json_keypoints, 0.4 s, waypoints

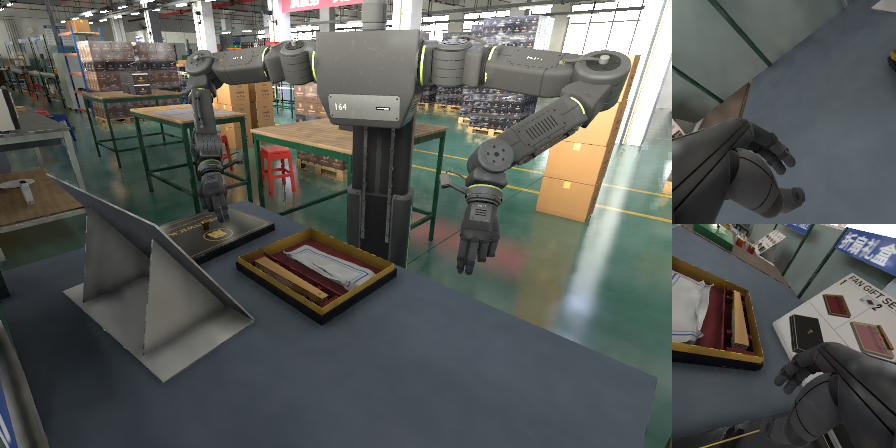R 370 -296 100, 5 19 -98, 85 51 14, 34, tips 13 16 104, 20 63 106, 6 62 105, -8 33 56, -18 33 50. L 444 310 123, 0 0 -100, -100 0 0, 22, tips 13 -22 105, 20 -56 106, 5 -57 105, -9 -34 55, -18 -33 50. Base. Camera 1098 301 478, -85 -33 -41, -36 93 0
{"right": {"points": [363.6, -319.0, 217.5, 347.0, -309.8, 96.0, 392.5, -282.5, 103.7], "thumb": [13.0, 16.4, 104.4], "index": [20.3, 62.8, 105.7], "middle": [5.5, 62.4, 105.3], "ring": [-8.4, 33.3, 55.6], "little": [-17.7, 33.0, 49.8]}, "left": {"points": [443.7, 309.9, 242.8, 423.1, 309.8, 122.8, 464.7, 309.7, 122.8], "thumb": [12.9, -22.3, 104.5], "index": [19.7, -56.2, 105.7], "middle": [5.1, -56.7, 105.3], "ring": [-8.5, -33.8, 55.3], "little": [-18.0, -32.8, 49.9]}, "base": [0.0, 0.0, 0.000]}

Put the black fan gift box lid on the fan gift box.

{"right": {"points": [326.0, -403.7, 211.8, 312.3, -421.1, 90.9, 342.3, -377.1, 92.9], "thumb": [13.0, 16.3, 104.4], "index": [20.3, 63.0, 105.7], "middle": [5.5, 62.6, 105.5], "ring": [-8.5, 34.0, 54.7], "little": [-17.3, 33.0, 49.8]}, "left": {"points": [443.6, 309.7, 242.9, 423.2, 309.8, 122.9, 464.3, 309.7, 122.9], "thumb": [12.9, -22.6, 104.4], "middle": [5.1, -56.0, 105.1], "ring": [-8.6, -33.9, 55.4], "little": [-18.1, -32.6, 49.9]}, "base": [0.1, -0.3, 0.000]}
